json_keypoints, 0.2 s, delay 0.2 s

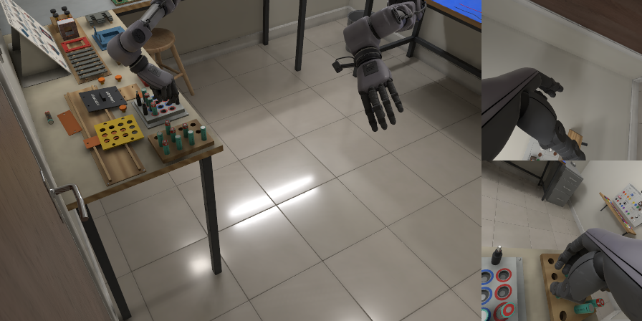R 307 -355 920, 0 0 -100, -19 98 0, 21, tips 15 29 125, 22 65 125, 5 65 125, -11 40 66, -27 37 59. L 481 332 1126, 34 53 -78, -92 2 -39, 96, tips 15 12 123, 26 -105 124, 5 -106 125, -16 -106 122, -40 -102 103. Base. Camera 1366 306 1778, -68 -25 -69, -33 94 -2
{"right": {"points": [307.4, -355.5, 1040.2, 311.2, -375.2, 920.1, 303.4, -334.8, 920.3], "thumb": [14.7, 28.8, 124.5], "index": [22.1, 64.9, 125.3], "middle": [5.0, 64.9, 125.4], "ring": [-11.3, 40.3, 65.7], "little": [-27.0, 37.4, 59.3]}, "left": {"points": [440.0, 268.6, 1219.7, 427.2, 333.3, 1104.0, 534.1, 330.9, 1148.8], "thumb": [15.0, 12.0, 123.1], "index": [25.9, -105.4, 124.4], "middle": [5.0, -106.2, 125.3], "ring": [-16.1, -106.3, 121.7], "little": [-39.7, -102.0, 103.2]}, "base": [0.0, 0.0, 0.000]}

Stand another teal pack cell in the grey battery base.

{"right": {"points": [362.7, -268.7, 1040.1, 364.0, -288.8, 920.1, 361.0, -247.7, 920.2], "thumb": [14.7, 28.1, 124.5], "index": [21.8, 65.0, 125.2], "middle": [5.0, 65.7, 125.4], "ring": [-11.6, 40.8, 65.3], "little": [-27.1, 37.7, 59.0]}, "left": {"points": [439.9, 269.0, 1219.9, 427.0, 333.6, 1104.0, 534.0, 331.1, 1148.9]}, "base": [0.1, 0.1, 0.000]}
